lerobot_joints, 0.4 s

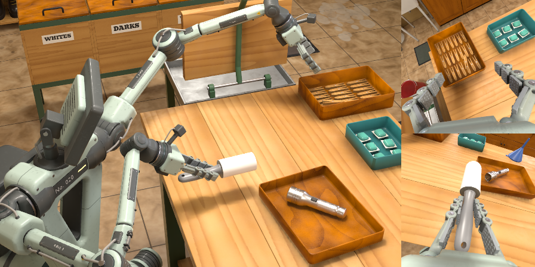R joints 91 6 -67 120 -126 84 61, 432 209 104, 53 61 -59, 76 -66 0, 24. L joints -7 116 14 55 -73 72 3, 518 764 190, 51 30 -81, 50 -87 0, 116. Torso joints 221. Camera 1123 -978 1205, -42 70 -58, 87 49 -4
{"right_j1.pos": 90.8, "right_j2.pos": 6.4, "right_j3.pos": -67.1, "right_j4.pos": 120.5, "right_j5.pos": -125.5, "right_j6.pos": 84.2, "right_j7.pos": 61.3, "right_grip.pos": 21, "left_j1.pos": -7.2, "left_j2.pos": 115.9, "left_j3.pos": 13.5, "left_j4.pos": 54.8, "left_j5.pos": -72.9, "left_j6.pos": 72.4, "left_j7.pos": 2.6, "left_grip.pos": 100, "t1.pos": 221.1}

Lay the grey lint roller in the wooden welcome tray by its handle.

{"right_j1.pos": 91.4, "right_j2.pos": 6.7, "right_j3.pos": -67.4, "right_j4.pos": 120.6, "right_j5.pos": -125.5, "right_j6.pos": 83.7, "right_j7.pos": 61.6, "right_grip.pos": 0, "left_j1.pos": -7.3, "left_j2.pos": 115.9, "left_j3.pos": 13.6, "left_j4.pos": 54.7, "left_j5.pos": -72.8, "left_j6.pos": 72.4, "left_j7.pos": 2.6, "left_grip.pos": 100, "t1.pos": 220.5}
